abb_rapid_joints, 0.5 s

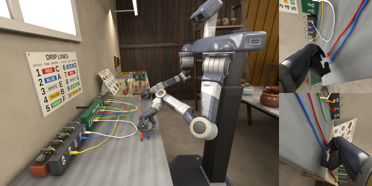R joints 101 53 -125 110 -20 -61 40, 411 -428 5, 10 -66 -75, 99 0 14, 9, tips 17 30 107, 18 64 108, 7 44 74, -10 40 66, -21 39 59. L joints 47 31 -99 107 -23 -108 35, 418 216 27, -5 66 -75, -100 -8 0, 9, tips 18 -30 107, 18 -64 108, 7 -43 74, -10 -40 66, -21 -39 59. Torso joints 560. Base. Camera 434 846 458, 3 -95 -30, -100 -2 -4
T_ROB_R: MoveAbsJ [101.3,52.9,-125.4,109.8,-20.0,-61.4,39.5], vmax, fine, tool0;
T_ROB_R: g_MoveTo 9.1;
T_ROB_R: Set_thumb [17.4,29.7,106.5];
T_ROB_R: Set_index [17.8,64.1,107.9];
T_ROB_R: Set_middle [6.6,43.6,74.0];
T_ROB_R: Set_ring [-10.0,40.1,65.7];
T_ROB_R: Set_little [-21.4,39.0,59.4];
T_ROB_L: MoveAbsJ [47.5,30.9,-99.1,106.8,-23.2,-107.6,35.1], vmax, fine, tool0;
T_ROB_L: g_MoveTo 8.6;
T_ROB_L: Set_thumb [17.9,-30.3,106.7];
T_ROB_L: Set_index [17.6,-64.3,107.7];
T_ROB_L: Set_middle [6.5,-43.3,73.6];
T_ROB_L: Set_ring [-9.8,-40.2,65.7];
T_ROB_L: Set_little [-21.4,-38.8,59.2];
Set_torso [560.4];
Set_base [0.0,0.0,0.0];

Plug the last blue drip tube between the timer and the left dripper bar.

T_ROB_R: MoveAbsJ [93.8,59.4,-124.1,110.3,-9.0,-66.9,38.8], vmax, fine, tool0;
T_ROB_R: g_MoveTo 9.4;
T_ROB_R: Set_thumb [17.3,29.9,106.5];
T_ROB_R: Set_index [17.8,63.9,107.8];
T_ROB_R: Set_middle [6.5,44.0,74.1];
T_ROB_R: Set_ring [-10.1,40.1,65.8];
T_ROB_R: Set_little [-21.5,39.7,58.6];
T_ROB_L: MoveAbsJ [47.6,30.9,-99.3,106.8,-23.2,-107.5,35.2], vmax, fine, tool0;
T_ROB_L: g_MoveTo 8.8;
T_ROB_L: Set_thumb [17.8,-30.2,106.7];
T_ROB_L: Set_index [17.2,-64.6,107.7];
T_ROB_L: Set_middle [6.5,-43.4,73.8];
T_ROB_L: Set_ring [-9.9,-40.1,65.5];
T_ROB_L: Set_little [-21.3,-38.9,59.1];
